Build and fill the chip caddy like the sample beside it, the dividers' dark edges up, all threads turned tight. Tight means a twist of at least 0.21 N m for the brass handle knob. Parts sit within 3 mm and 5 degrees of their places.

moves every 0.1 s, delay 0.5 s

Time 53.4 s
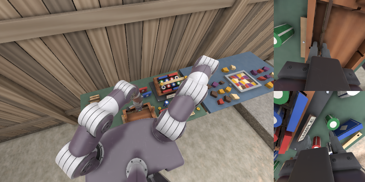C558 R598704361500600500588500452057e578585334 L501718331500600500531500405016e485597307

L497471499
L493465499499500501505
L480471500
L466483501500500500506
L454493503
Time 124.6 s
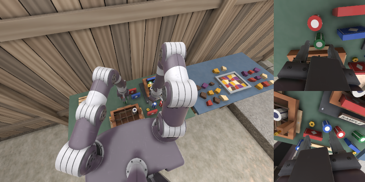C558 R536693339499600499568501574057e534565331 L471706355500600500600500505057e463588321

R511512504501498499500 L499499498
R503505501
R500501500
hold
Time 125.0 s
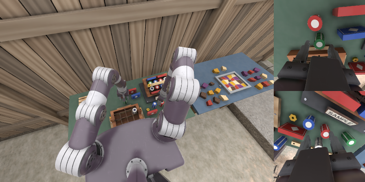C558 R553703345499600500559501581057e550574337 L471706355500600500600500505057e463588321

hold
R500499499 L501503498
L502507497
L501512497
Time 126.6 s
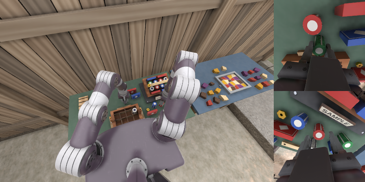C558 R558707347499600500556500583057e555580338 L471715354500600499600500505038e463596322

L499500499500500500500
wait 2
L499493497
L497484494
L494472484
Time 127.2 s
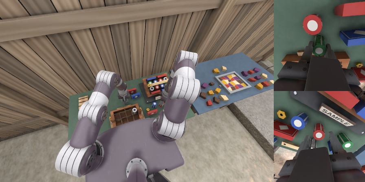C558 R557707347499600500556500583057e555580338 L471715354500600500600500505038e463596323

L490465473
L486467462
L483474455
L482485450
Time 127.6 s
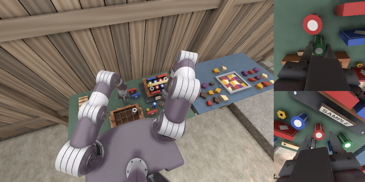C558 R557707347499600500556500583057e555580338 L471714354500600500600500505038e463595322

L481492449
L481496449
L483498455
L489504468
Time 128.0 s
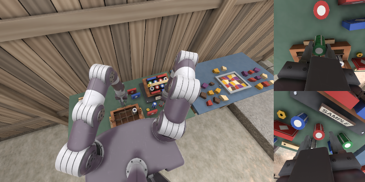C558 R558707346499600500556500583057e555580338 L467703345500600501600500505038e461581318

L493508481
L497507491
hold
hold
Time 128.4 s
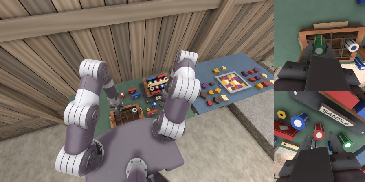C558 R558707347499600500556500583057e555580338 L460699324500600500600500505038e458572315

hold
hold
hold
L498499499
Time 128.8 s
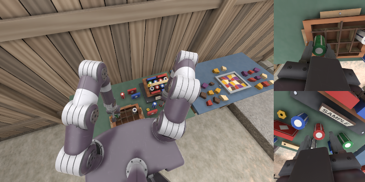C558 R558707347499600500556500583057e555580338 L457701316500600500600500505038e457574316

hold
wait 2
R499502498 L499501499
R499506497 L499506499
R499511498 L499514499
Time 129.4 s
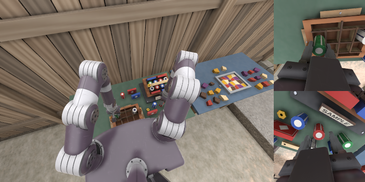C558 R558707347499600500556500583057e555580338 L457701315500600500600500505038e457574316

R499515499 L499521499
R499514499 L499520499
R500510499 L499514499
R500506499 L500508498
R499504498500500499476 L500504498501500500510
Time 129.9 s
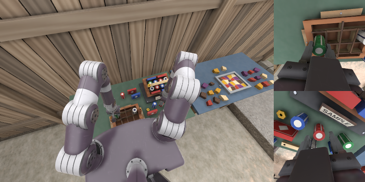C558 R557709346499600500556500583057e555582338 L456703316500600500600500505038e456576317

L500501498500500500506
R499500499 L499500499
R500500499
hold
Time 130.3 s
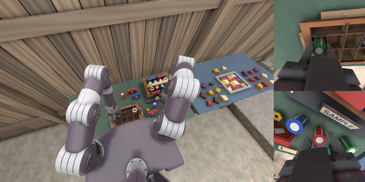C558 R557715346499600500556500583057e555587338 L456711315500600500600500505038e457584319

R500500499500500500493
R500500499500500500504
hold
hold
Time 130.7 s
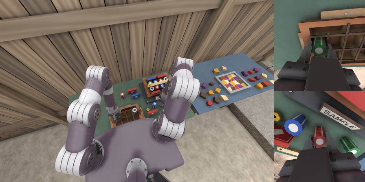C558 R557716347500600500556500583038e554589338 L456712316500600500600500505044e457586320

R499492499 L500490499
R499482499 L499480499
R495466499 L497468499500501500500
R489453498501499500500 L492462499500503500506
R482449497 L478469501500509500500
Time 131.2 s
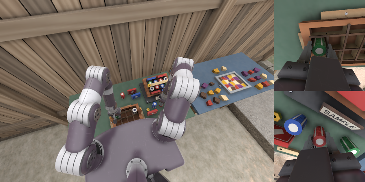C558 R558716346500600500556500583038e555589338 L457712316500600500600500505044e457586320

R475455496500498500500 L462484504500516500507
R463469497499497501500 L453501507500520499500
R451483497499495501500 L452512508500520500500
R446493494500495501500 L466518505500514500500
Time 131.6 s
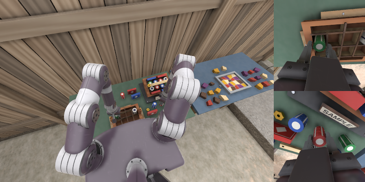C559 R557709346500600500556500583038e554582337 L456705315500600500600500505044e456578317

R444495491501495501500 L481517502500508500500
R444495486500495501500 L493511499
R445496483500494501500
R446497480500494501500 L500500499
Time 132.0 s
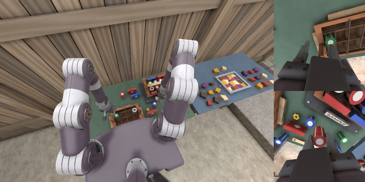C558 R547691347500600500554499584038e545564337 L443697318500600500599500485057e442571315

R447497478500495501500
R448499474500495501500
R451502471500494501500
R453505469500494501500
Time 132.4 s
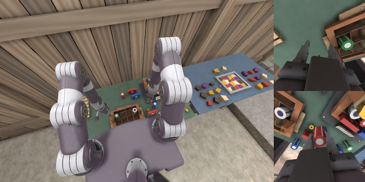C558 R525688344501600500548500588038e527561333 L434704319501600499596499472057e434577317

R456509469500495501500
R466522474500496501500
R477533481
R489532489
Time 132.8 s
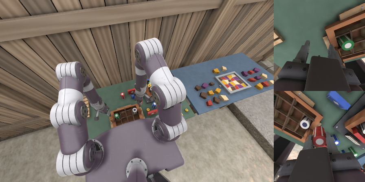C558 R503687336501600500541499591038e508560326 L434704319500600500596500472057e434577317

R496523495500499500500
R500512497
hold
hold
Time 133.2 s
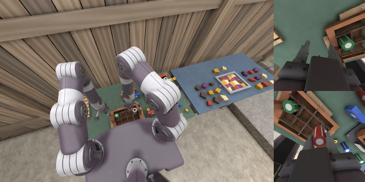C558 R486691326500600501535499594038e494565317 L434704319500600500596500472057e434577317

hold
hold
hold
L502499500
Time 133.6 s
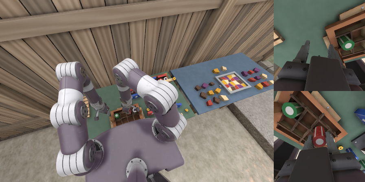C558 R483702323500600500533500594038e490575316 L434704319500600500596499472057e434577317

hold
hold
hold
R501502499
R501506499
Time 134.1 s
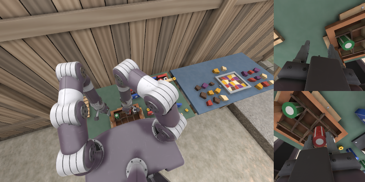C558 R483702323500600500533500594038e490575316 L434704319500600500596499472057e434577317

R501515499
R501521499
R501520499
R501515500500500500500
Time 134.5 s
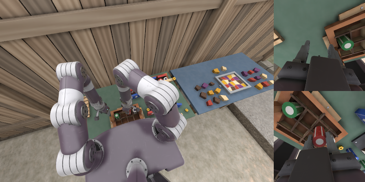C558 R483702323500600500533500594038e490575316 L434704319500600500596500472057e434577317

R501508499
R500505499500500500510
R500501499500500500506
hold
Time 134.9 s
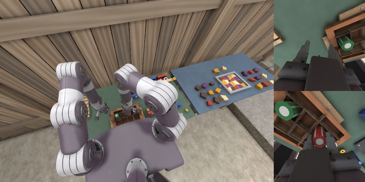C558 R483709323500600500533500594038e490581316 L434704319500600500596500472057e434577317

hold
hold
hold
R501492499 L505499506500502500500
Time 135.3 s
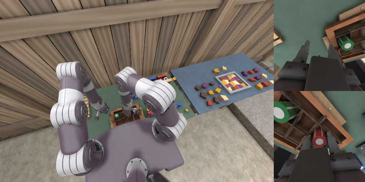C558 R483713323501600500533500594047e489586317 L434704319500600500596500472057e434577317

R502482499 L509499514500503501500
R505469499 L517498525500505501500
R511459500501500501506 L523498535500506500500
R523457500 L527498541501507500500
R534460499500500500512 L528498544501508500500
R541463500 L529497545501508500500
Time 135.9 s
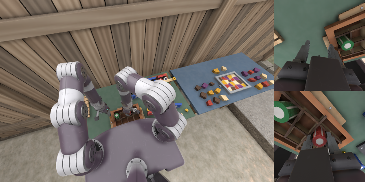C558 R483712323501600500533500594044e489585317 L435704320500600500596499471057e435577317

R543467501 L529497545500508500500
R547478502 L528498544500508500500
R551490503 L528498545501508500500
R554502504 L527499542501508499500
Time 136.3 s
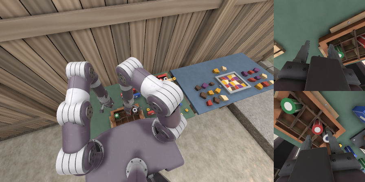C558 R487697323499600501533500594050e495570315 L443704334500600500593500463057e443578319

R554510504500500498500 L524501538501507499500
R553515504 L516506526501505500500
R552518503 L508510514501503500500
R552519502 L503508505
